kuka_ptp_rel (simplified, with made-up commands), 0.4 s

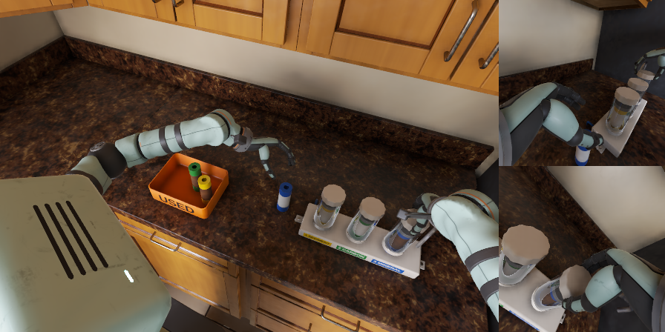R joints 108 90 -105 97 105 -55 47, 556 -401 179, -1 0 -100, 100 1 -1, 50, tips 12 9 105, 18 71 105, 3 71 105. L joints 72 37 -48 87 99 -55 65, 552 -67 186, -28 -71 -65, -93 37 0, 56, tips 13 -5 105, 18 -74 105, 4 -73 105. Torso joints 274. Base. Camera 78 -210 777, 57 29 -77, 46 -89 1

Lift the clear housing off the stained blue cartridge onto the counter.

R: PTP_REL {A1 -15.23, A2 -5.88, A3 18.00, A4 -21.87, A5 45.14, A6 -20.14, A7 -69.70}
R: GRIP(35.4)
R: SET_thumb({thumb_x -0.5, thumb_y -3.3, thumb_z 0.6})
R: SET_index({index_x -0.1, index_y 2.5, index_z 0.2})
R: SET_middle({middle_x 0.8, middle_y 1.0, middle_z 0.2})
L: PTP_REL {A1 0.03, A2 0.09, A3 -0.04, A4 0.26, A5 -0.16, A6 0.02, A7 0.26}
L: GRIP(56.0)
